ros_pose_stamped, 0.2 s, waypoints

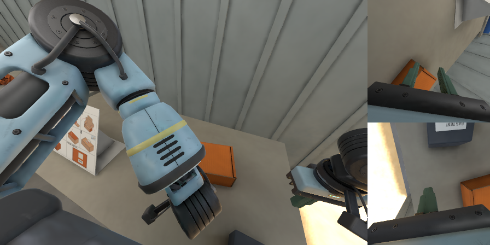R 395 -236 160, 0 0 -100, -1 100 0, 0. L 383 128 138, 52 49 -70, 51 48 71, 44. Base. Camera 198 24 535, 73 22 -64, 28 -96 0
right_pose: {position: {x: 0.3949, y: -0.2364, z: 0.1599}, orientation: {x: -0.005, y: 1.000, z: -0.001, w: 0.000}}
right_gripper: {position: 0.0000}
left_pose: {position: {x: 0.3828, y: 0.1277, z: 0.1376}, orientation: {x: 0.366, y: 0.846, z: 0.355, w: 0.156}}
left_gripper: {position: 0.0440}
base: {forward: 0.0000, left: 0.0000, turn_left: 0.000}

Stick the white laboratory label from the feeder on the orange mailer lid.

right_pose: {position: {x: 0.3949, y: -0.2362, z: 0.1605}, orientation: {x: -0.007, y: 1.000, z: 0.002, w: 0.003}}
left_pose: {position: {x: 0.3825, y: 0.1275, z: 0.1377}, orientation: {x: 0.366, y: 0.846, z: 0.355, w: 0.155}}
base: {forward: -0.0083, left: 0.0000, turn_left: -0.034}
